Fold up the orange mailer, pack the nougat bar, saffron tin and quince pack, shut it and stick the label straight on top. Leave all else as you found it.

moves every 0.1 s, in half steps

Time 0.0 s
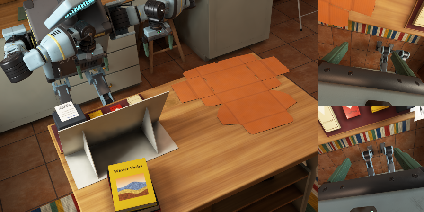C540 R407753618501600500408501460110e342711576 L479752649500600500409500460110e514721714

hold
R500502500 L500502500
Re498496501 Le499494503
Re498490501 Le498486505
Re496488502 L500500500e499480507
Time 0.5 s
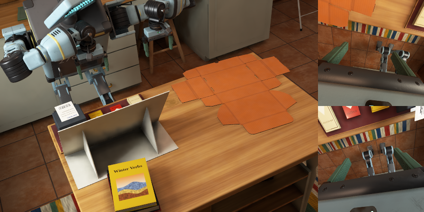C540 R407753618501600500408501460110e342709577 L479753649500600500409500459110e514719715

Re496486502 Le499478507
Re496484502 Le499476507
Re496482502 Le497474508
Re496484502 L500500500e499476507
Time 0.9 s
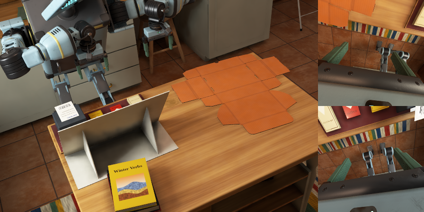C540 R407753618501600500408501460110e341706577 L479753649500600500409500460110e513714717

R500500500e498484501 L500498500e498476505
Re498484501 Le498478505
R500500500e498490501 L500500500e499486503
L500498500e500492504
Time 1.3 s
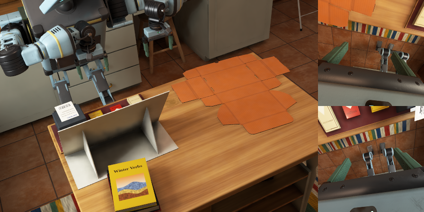C540 R407753618500600500408501460110e340703577 L479753649500600500409500460110e513710718

hold
hold
hold
R481502487500500500480 L494504492500500500478
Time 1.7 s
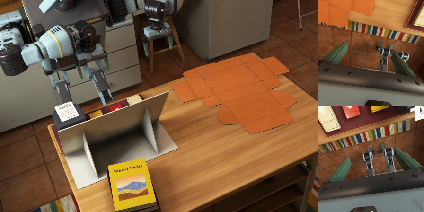C540 R407753618501600500408501460110e340703577 L479752649500600500409500460110e513709718

R459506475500500500460 L489508485500500500460
R446508466500500500460 L486508480500500500460
R445508464500500500460 L487508482500500500460
R446508466500502500464 L490510483
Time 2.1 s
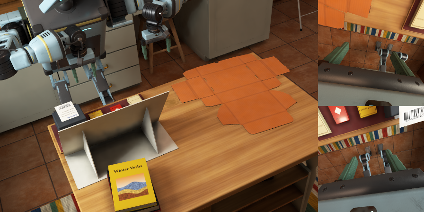C540 R397755611501600500408501460065e328705574 L477754646500600500409500460099e514708713

R444508467501502502460 L490510483500502500460
R443508465499500503469e433506494 L487508482500502500460
R445508464498500501464e436502500 L487508482500500500460
R449506467e436506501 L488508484500500500460
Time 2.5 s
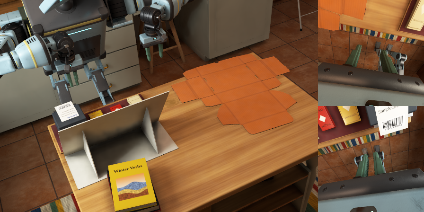C540 R384757603500600500408500461007e313707573 L474757642500600500408500460041e514707708

R456506472e446506503 L488508484500500500460
R474504483 L493506490
hold
hold
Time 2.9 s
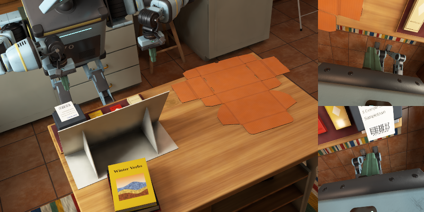C540 R378758599501600500408500461000e305708573 L472758640500600501408500460000e514706705

hold
hold
B500501500
B500504500
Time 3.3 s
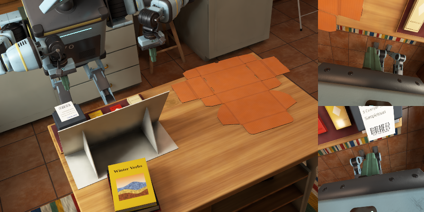C540 R378758600500600500408500461000e305708573 L473758640500600500408500460000e514706705

B500506500
B501509500
B501511501
B501514501
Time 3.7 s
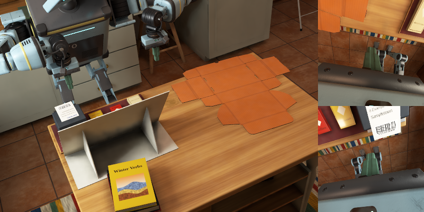C540 R383758601500600500408500460000e309708574 L477758641500600500408500460000e517706706

B501516500
B501519500
B501521501
B501523501
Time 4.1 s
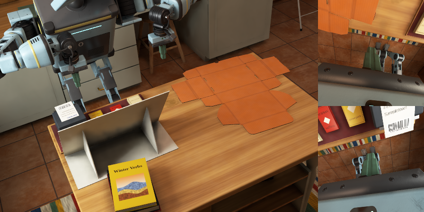C540 R391758604500600500408500460000e317708577 L485758645500600500408500460000e525706709

B501525501
B501526501
B501528501
B501531501
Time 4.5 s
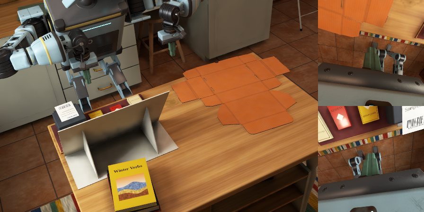C540 R402758608500600500408500460000e328708581 L496758649500600500409500460000e536706714

B502532501
B502533501
B502535501
B502536501
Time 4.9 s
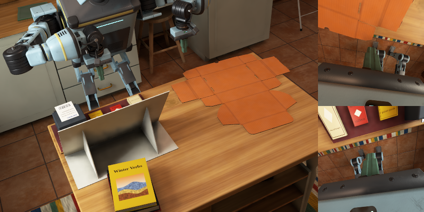C540 R417758614500600500408500460000e342708586 L511758655500600500409500459000e550706720

B502537501
B501538501
B501538501
L500500500 B502539501
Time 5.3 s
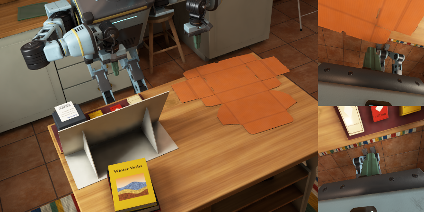C540 R433758620500600500409500459000e358708592 L527758662500600500409500459000e565706726

B502539502
B502539502
B502539501
B502539501
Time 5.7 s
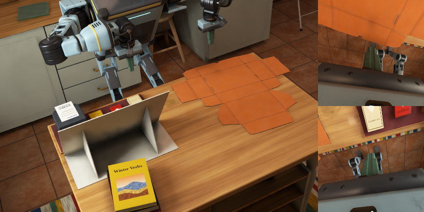C540 R450758627500600500409500459000e375708598 L543758668500600500409500459000e581706733

B502539501
B502539501
B502538501
B502537501
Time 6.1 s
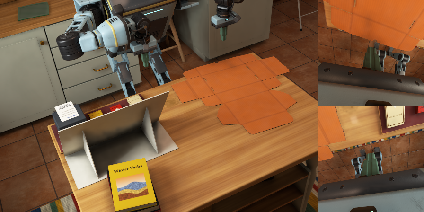C540 R466758633500600500409500459000e391708604 L559758675500600500409500458000e597706740

B502536501
B502534501
B501533501
B501532501
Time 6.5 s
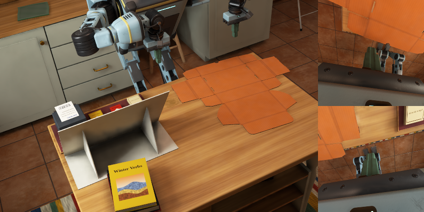C540 R480758638500600500409500458000e406708610 L574758681500600500409500458000e612706746

B501531501
B502529501
B502527501
B501525501
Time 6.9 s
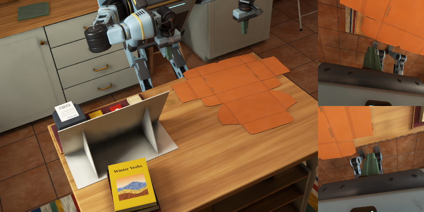C540 R492758643500600500409500458000e419708615 L586758686500600500409500458000e624706751

B501523501
B501520501
B501518501
B501516500
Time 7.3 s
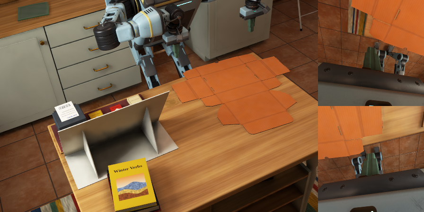C540 R501758647500600500409500458000e428708618 L594758689500600500409500458000e632706755

B501514500
B500512500
B500509501
B500506501
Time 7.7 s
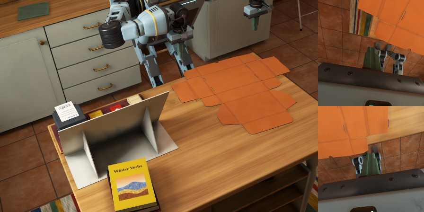C540 R505758649500600500409500458000e433708620 L598758692500600500410500457000e637706757

B500504500
hold
hold
hold
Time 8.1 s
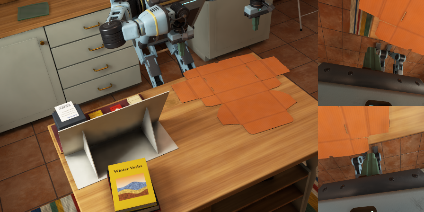C540 R506758649500600500409500458000e434708620 L599758692500600500409500457000e638706758

R497522499500506500500 L503522492
R497546499500512500500 L509546482500498500500
R497570499500518500500 L511568473
R496584500500522500500 L513582467500498500500
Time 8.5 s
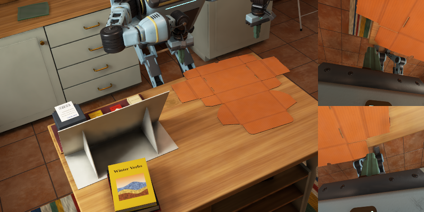C540 R505769649500600500405500468000e433713620 L601769687500600501410500457000e638709755

R494590501500522500500 L514590465498496501500
R496586500500520500500e496544500 L515588466e501522469
R497572499500514500500e498534501 L511574477499498498500e499516474
R498554501500508500500e498528501 L507558488e499516483
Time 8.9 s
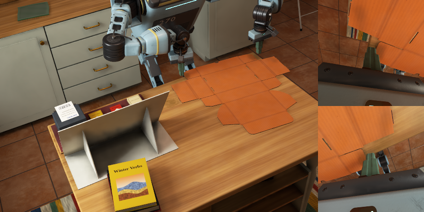C540 R504787648500600500402500480000e433723620 L603787682500600501411501455000e638714748

R498540501e501522502 L502544495
R500528500 L501530497498500501500
R500516500 L499516498
hold
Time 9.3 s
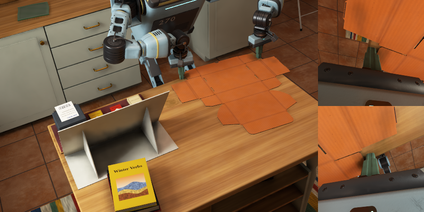C540 R504791649500600500402500481000e433726620 L603792681500600500411500455000e638717747

hold
R512504503 L491504500
R520504504 L479502499500498500500
R507502492500496500500 L468502493500496500500
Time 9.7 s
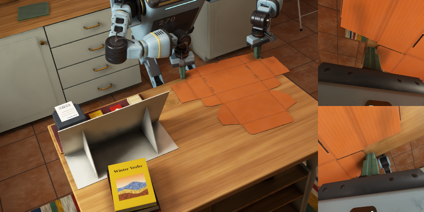C540 R506791649499600500402499480000e435726620 L601792681501600500411501454000e638717746

R484502476501494497500 L463502487500496500500
R464502457501494497500 L443502478499494503500
R449502449502494499500 L426502471499492503500e488494437
R446502446501494497500 L420502467499492503500
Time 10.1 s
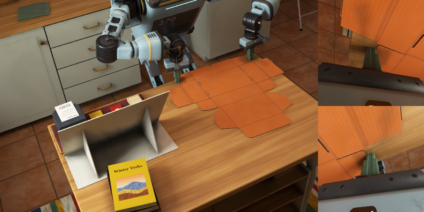C540 R497791640499600500403500475000e425725621 L590792677502600501414502449000e637716736

R448502447499492498500e434488516 L425502467499494503500
R460502457500494500500e449488513 L437500475498494505500
R472500469500496500500e468496511 L451500481
R486500485e478498506 L470500488497498504500
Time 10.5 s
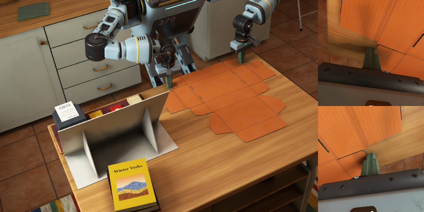C540 R488791632499600500404499471000e413723625 L580792673502600501415502447000e633716724

Re494496501 L485500492
R503500501
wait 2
R505502502 L494502496499498503500
R507502501504500498500 L495502498500498504500
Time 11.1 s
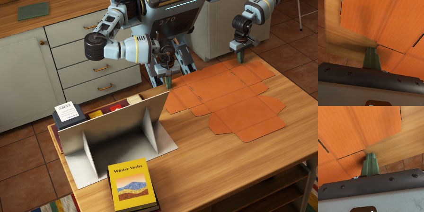C540 R488791631499600499404499471000e412723625 L579792673502600501416502446000e632716723

R507498501512500503500 L495498498509500509500
R507492501521500508500 L493492499519500513500
R508492503527500511500 L495492498527500514500
R506492504529500510500 L495492498527500516500
